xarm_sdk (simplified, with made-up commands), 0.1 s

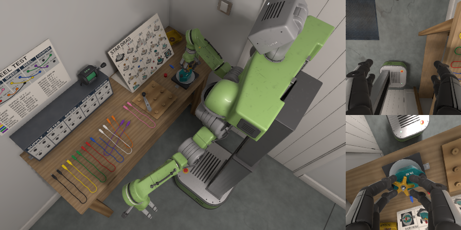R 452 -214 115, 0 0 -100, 33 95 0, 25, tips 19 -21 146, 18 20 146, -18 21 146, -18 -22 146. L 151 567 152, 1 -1 -100, 100 0 1, 126, tips 18 74 147, 18 -74 147, -18 -74 147, -18 74 147. Base. Camera -26 639 1309, 26 -39 -88, -79 -62 4
right.set_servo_cartesian([452.5, -214.0, 115.3, 180.0, 0.1, 161.0])
right.set_gripper_position(172)
right.move_thumb(18.7, -21.0, 146.4)
right.move_index(18.4, 20.5, 146.2)
right.move_middle(-18.4, 21.5, 146.0)
right.move_ring(-18.4, -21.5, 146.3)
left.set_servo_cartesian([150.7, 566.7, 151.8, 179.6, 0.3, 90.1])
left.set_gripper_position(850)
left.move_thumb(18.4, 74.0, 146.6)
left.move_index(18.4, -74.1, 146.5)
left.move_middle(-18.4, -74.1, 146.5)
left.move_ring(-18.4, 74.1, 146.5)
base.move(0.0, 0.0, 0.0)

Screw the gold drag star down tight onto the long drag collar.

right.set_servo_cartesian([451.4, -220.1, 115.9, 180.0, 0.0, 190.0])
right.set_gripper_position(176)
right.move_thumb(18.7, -21.3, 146.5)
right.move_index(18.4, 20.8, 146.3)
right.move_middle(-18.4, 21.1, 146.1)
right.move_ring(-18.4, -21.4, 146.3)
left.set_servo_cartesian([150.7, 566.8, 151.8, 179.6, 0.3, 90.1])
